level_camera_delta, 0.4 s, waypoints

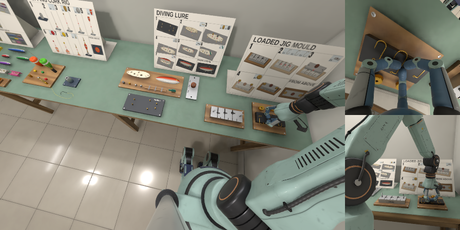R 530 601 205, -1 100 -1, -98 0 19, 8, tips 0 -12 132, 11 6 132, -11 6 132. Base. Camera 624, 0 93 36, 100 0 0

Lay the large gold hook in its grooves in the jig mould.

R500501501500500500492t500506500i494496500m506497500 B500500500
